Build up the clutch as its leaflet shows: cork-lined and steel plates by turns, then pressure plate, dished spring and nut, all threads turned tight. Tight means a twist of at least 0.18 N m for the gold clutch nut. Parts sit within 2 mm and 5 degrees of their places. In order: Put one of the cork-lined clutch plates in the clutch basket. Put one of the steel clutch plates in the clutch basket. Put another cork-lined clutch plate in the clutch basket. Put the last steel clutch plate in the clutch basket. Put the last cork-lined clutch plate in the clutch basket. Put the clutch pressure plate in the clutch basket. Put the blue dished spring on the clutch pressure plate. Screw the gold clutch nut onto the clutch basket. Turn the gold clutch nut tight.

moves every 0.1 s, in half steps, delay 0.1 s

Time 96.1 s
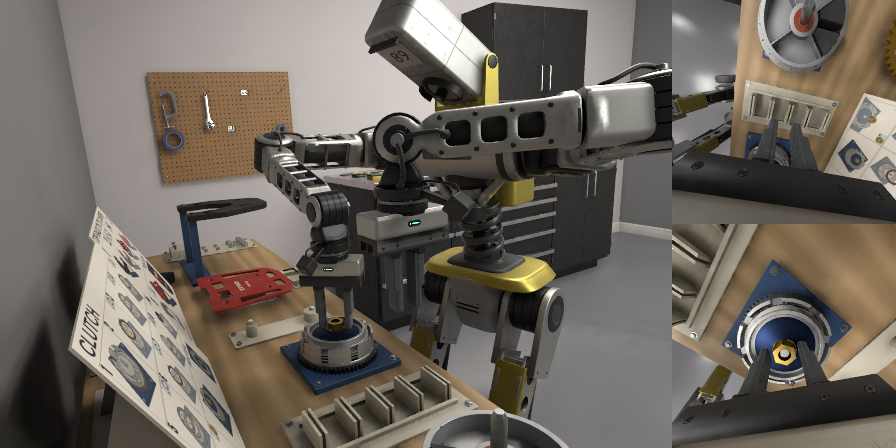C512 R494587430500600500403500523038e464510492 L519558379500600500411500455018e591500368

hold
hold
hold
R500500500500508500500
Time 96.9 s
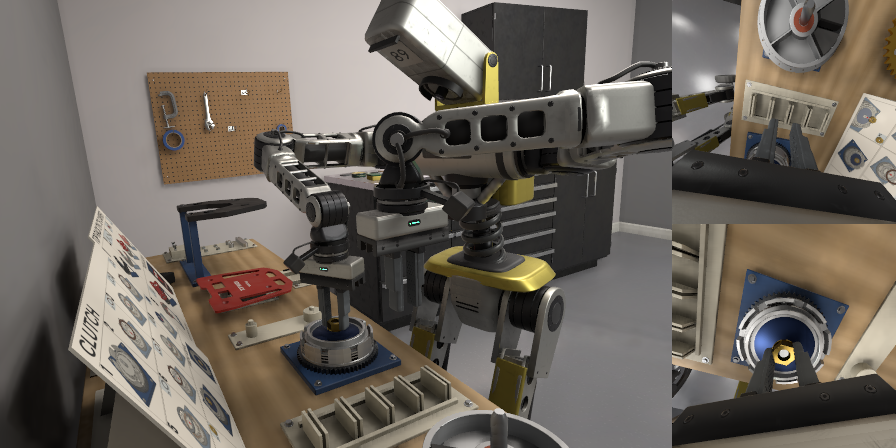C512 R494587430500600500421500561026e464509491 L519558379500600500411500455018e591500368

R500500500500608500500e501494498
R500500500500608500500
R500500500500610500500
R500500500500610500500
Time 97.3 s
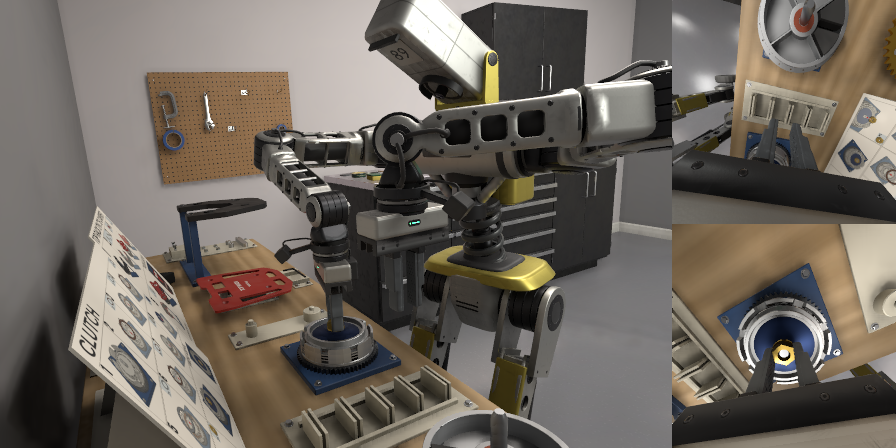C512 R494587430500600500489500599026e464509491 L519558379500600500411500455018e591499368

R500500500500608500500e504490497
R501500498500608500500
R501500498500608500500
R501500498500610500500
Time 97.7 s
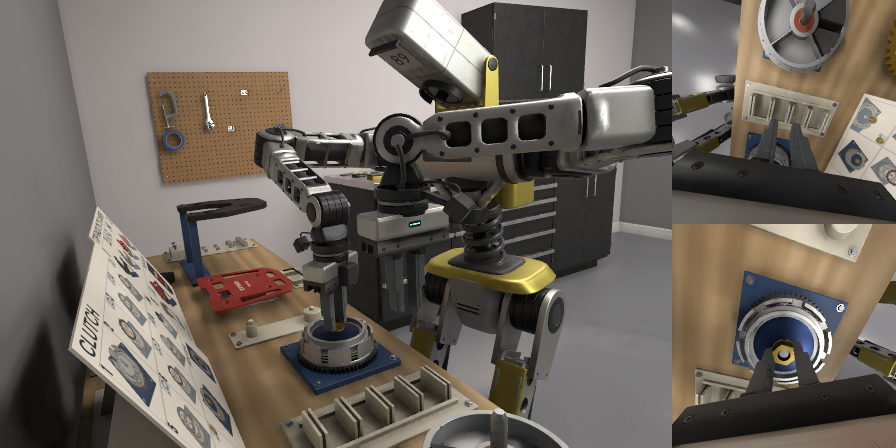C512 R494587430500600500564500577026e465508491 L519558379500600500411500455018e591501369

R501500498500610500500
R500500500500608500500
R500500500500608500500
R500500500500608500500
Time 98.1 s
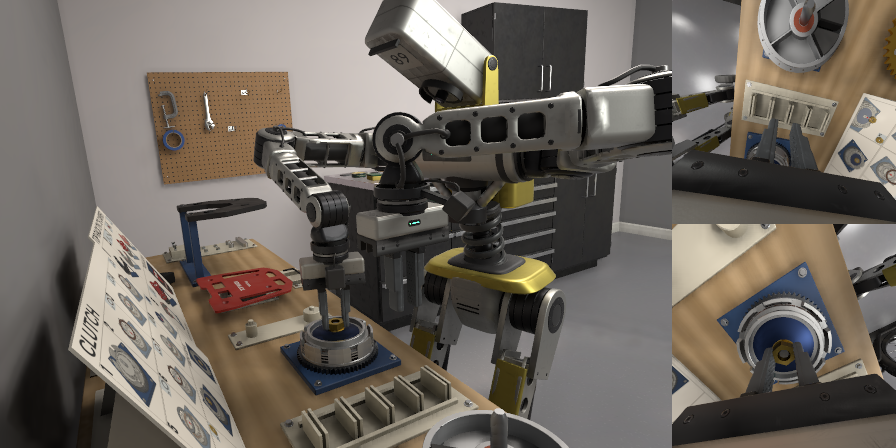C512 R494587430500600500600500507026e465507491 L519558379500600500411500455018e591501369

R501500498500608500500
R501500498500610500500e503490495
R500500500500610500500
R500500500500608500500
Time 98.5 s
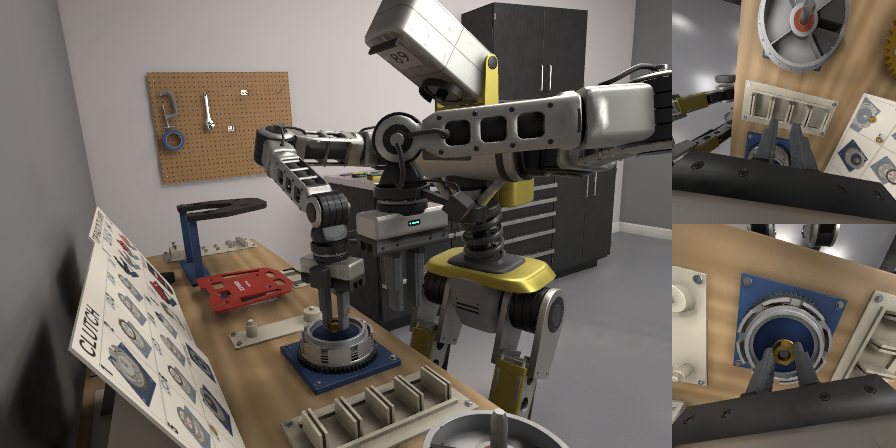C512 R494587430500600500574500432026e465506490 L519557379500600500411500455018e591500369

R500500500500608500500
R500500500500608500500
R500500500500608500500
R500500500500610500500e504488496
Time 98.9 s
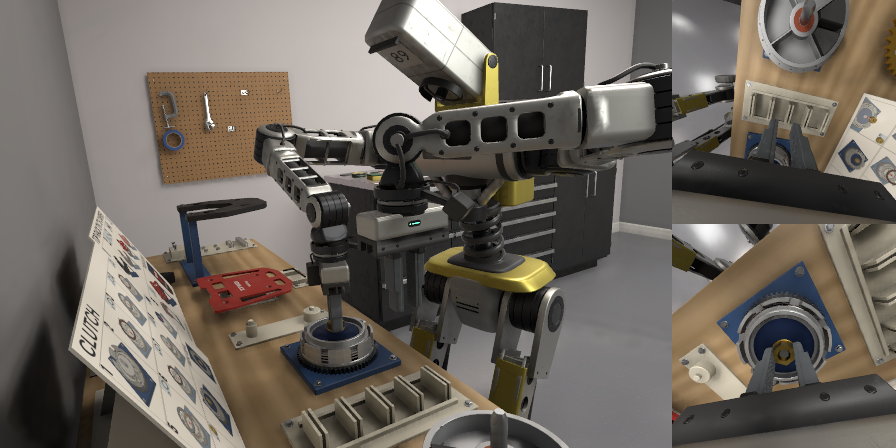C512 R494588430500600500503500400026e465506490 L519558379500600500411500455018e591500368

R500500500500610500500
R500500500500602500500
R500500500500564500500
hold
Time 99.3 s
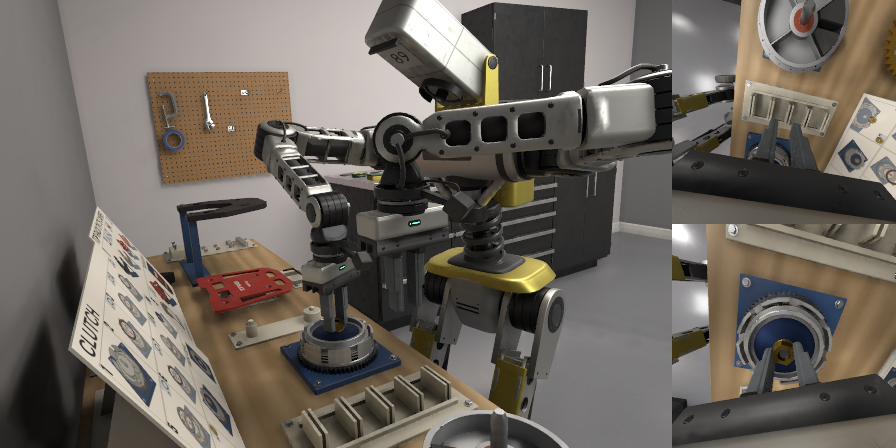C512 R494588430500600500434500425026e466504490 L519558379500600500411500455018e591500368

hold
hold
R500500500500500500512
hold
hold
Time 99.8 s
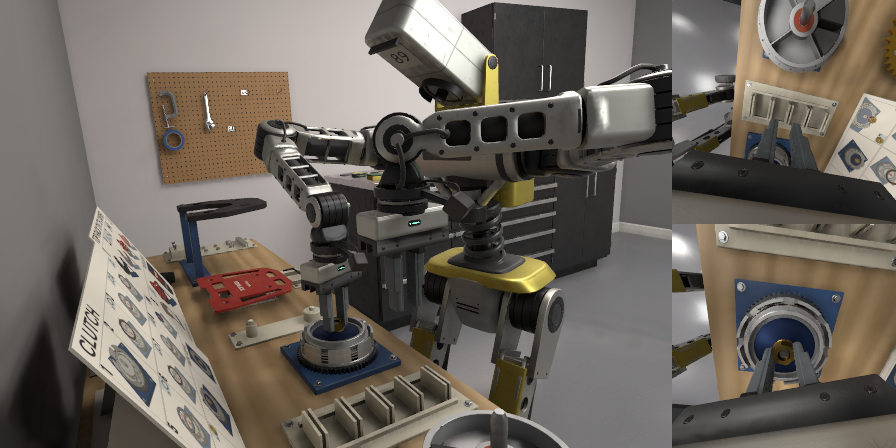C512 R494588430500600500431500428037e466504490 L519558379500600500411500455018e591500368

hold
R500500500500476500500
R500500500500434500500
R500500500500404500500
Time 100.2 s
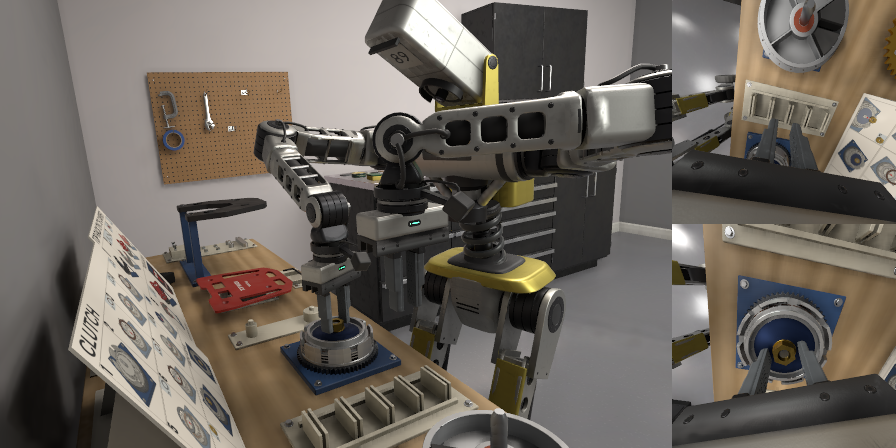C512 R494588430500600500441500419038e466504490 L519558379500600500411500455018e591500368

R500500500500392500500
R500500500500390500500
R500500500500392500500e500500500
R500500500500392500500
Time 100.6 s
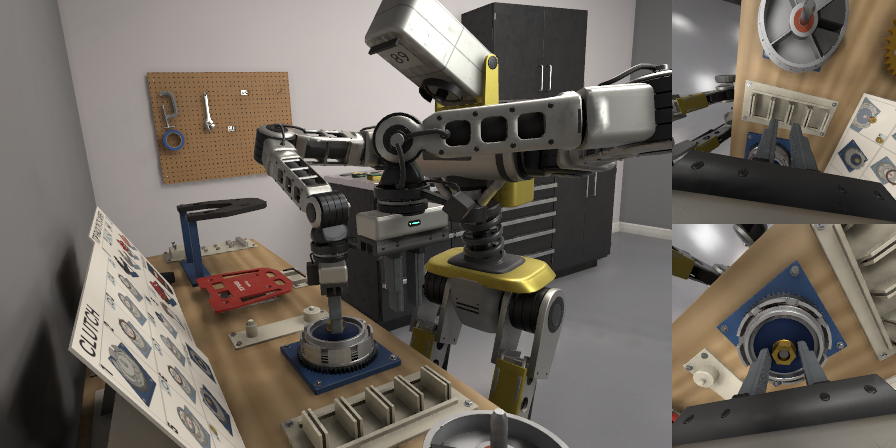C512 R494588430500600500516500401038e465506490 L519558379500600500411500455018e591500368

R500500500500392500500
R500500500500392500500
R498500499500392500500
R500500500500390500500
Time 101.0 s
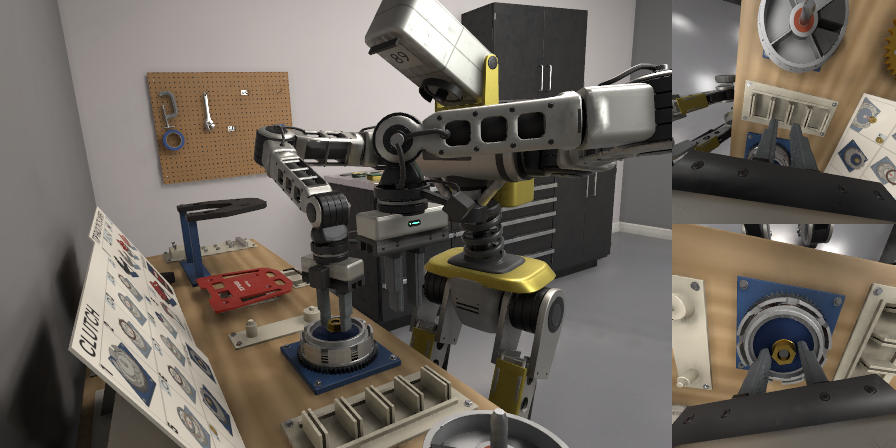C512 R494587430500600500582500443038e465506490 L519558379500600500411500455018e591500368

R500500500500390500500e500500500
R500500500500392500500
R500500500500392500500
R500500500500392500500
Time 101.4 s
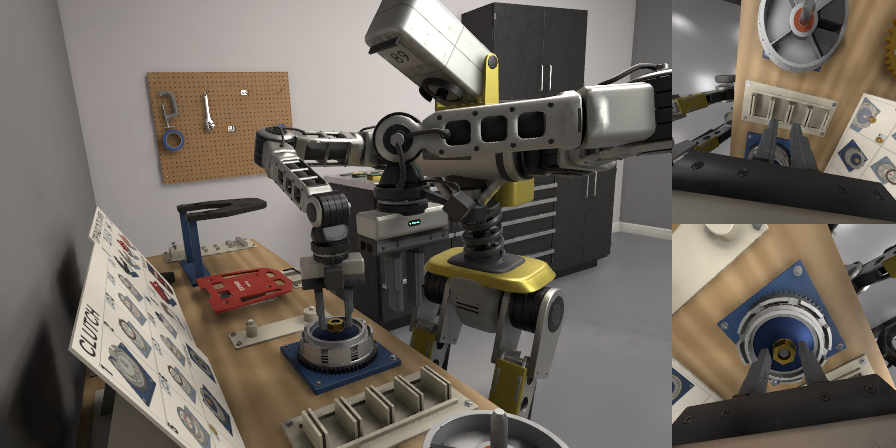C512 R494587430500600500598500520038e465507490 L519558379500600500411500455018e591500368

R500500500500392500500
R500500500500392500500
R500500500500392500500e499498502
R500500500500390500500
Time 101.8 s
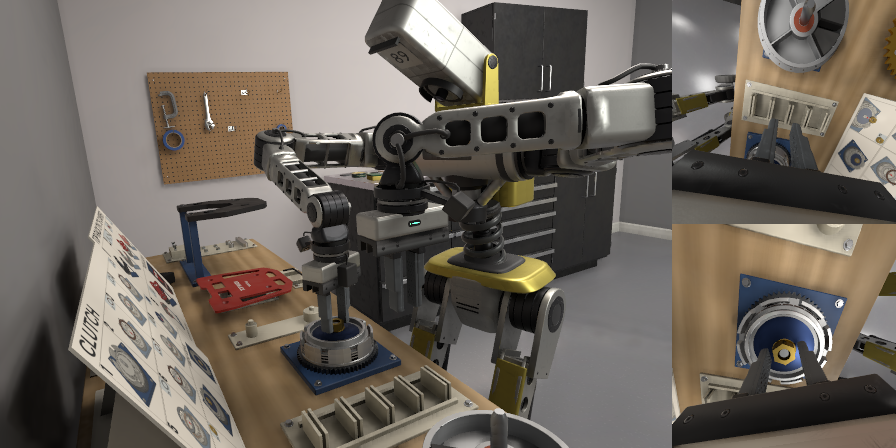C512 R494587430499600500554500584038e465509491 L519558379500600500411500455018e591500368

R500500500500390500500
R500500500501392498500
R500500500501392498500
R500500500500392500500
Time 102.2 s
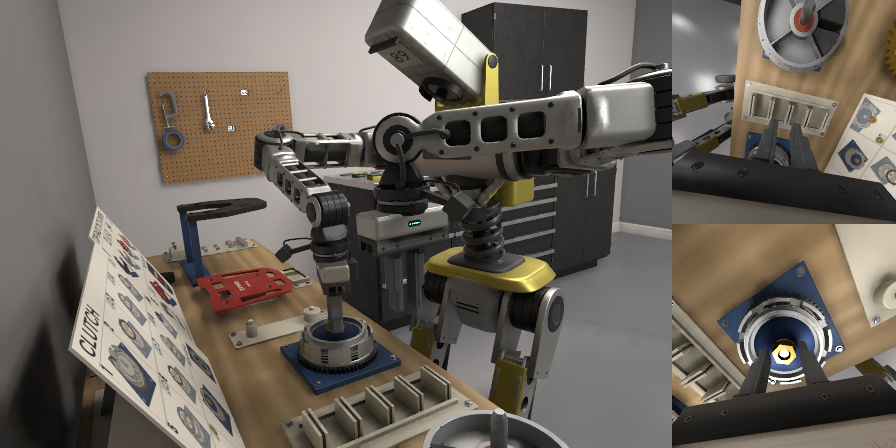C512 R494587430500600500476500597038e464509491 L519558379500600500411500455018e591500368

R500500500500392500500e501498498
R500500500500392500500
R500500500500392500500
R500500500500416500500
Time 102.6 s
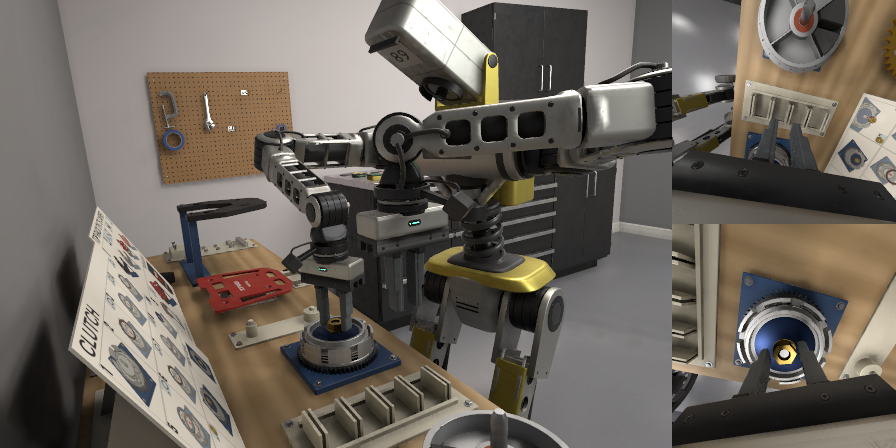C512 R494587430500600500414500550038e464509491 L519558379500600500411500455018e591500368

R500500500500458500500
R500500500500488500500
hold
hold
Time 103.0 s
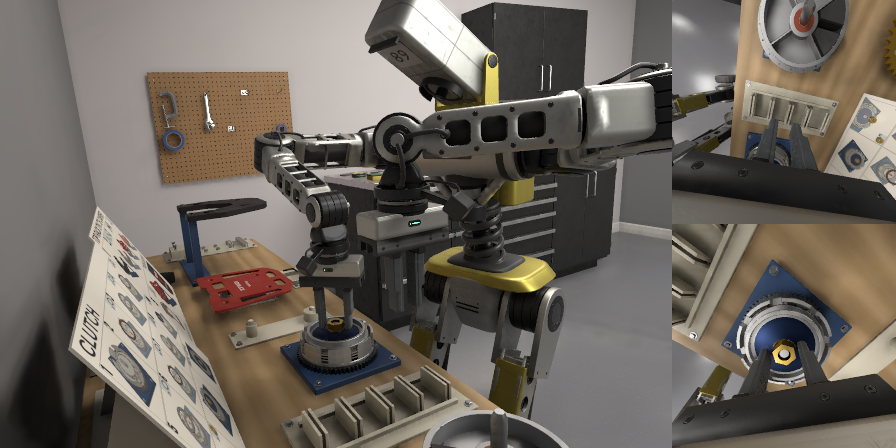C512 R494587430501600500403501523038e464510492 L519558379500600500411500455018e591500368

R500500500500502500462
hold
R500500500500500500500
hold
R500500500500524500500
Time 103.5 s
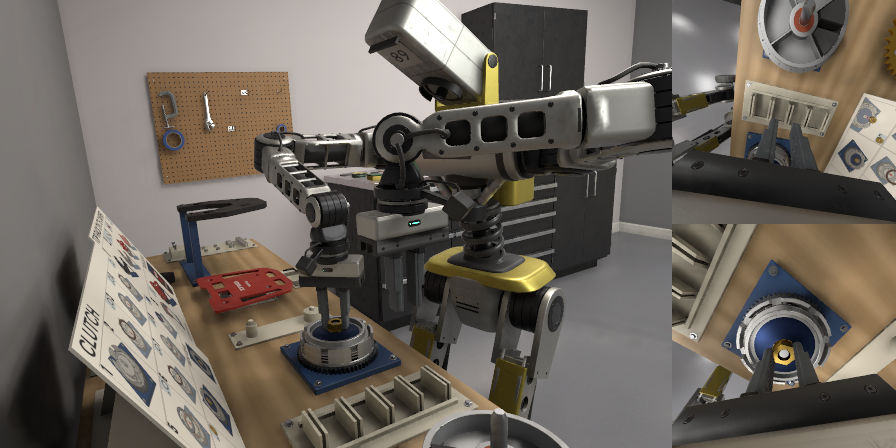C512 R494587430500600500403500524026e464510492 L519558379500600500411500455018e591500368

R500500500500566500500
R500500500500598500500e502494496
R500500500500608500500
R500500500500608500500
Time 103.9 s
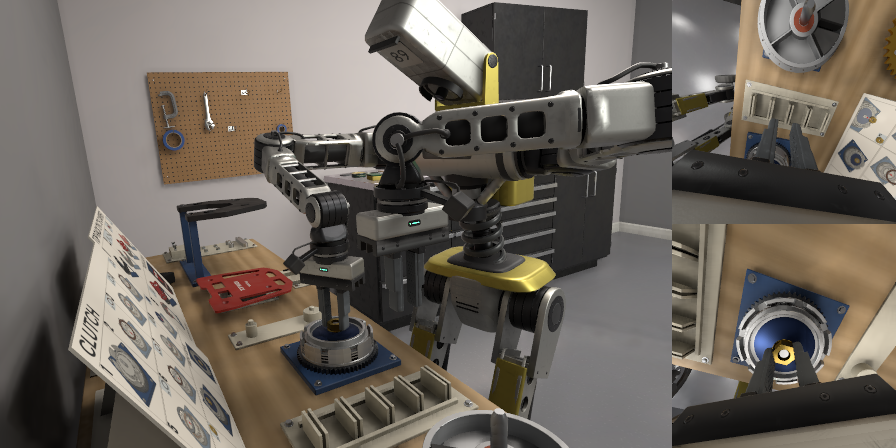C512 R494588430500600500421500561026e464509492 L519558379500600500411500455018e591500368

R500500500500608500500
R500500500500608500500e502496496
R500500500500608500500
R500500500500610500500
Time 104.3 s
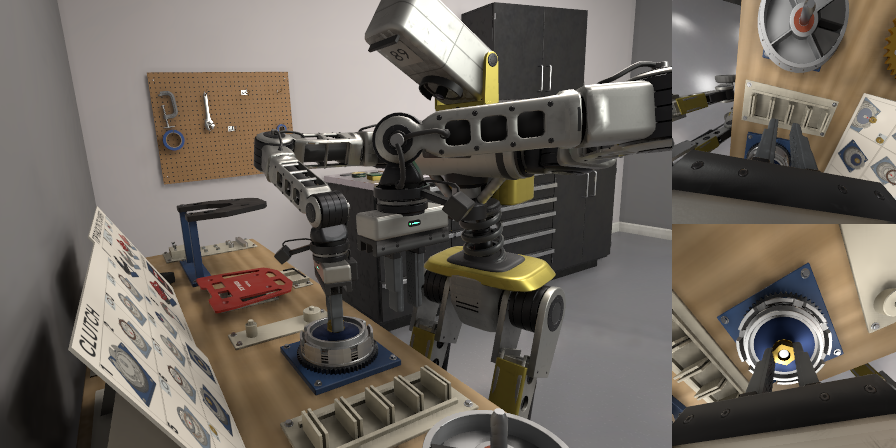C512 R494588430500600500489500599026e464509491 L519558379500600500411500455018e590500368

R500500500500610500500e504492497
R500500500500608500500
R501500498500608500500
R500500500500608500500
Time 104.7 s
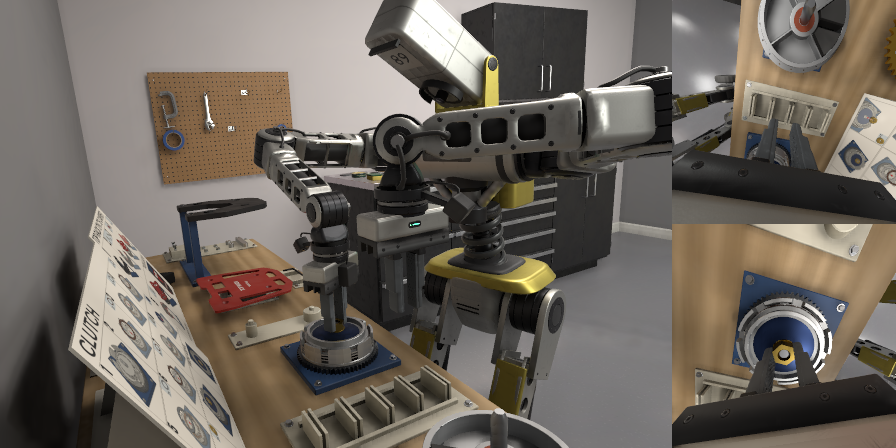C512 R494588430500600500564500577026e465508491 L519558379500600500411500455018e591501369

R501500498500608500500
R500500500500610500500
R500500500500610500500
R500500500500608500500
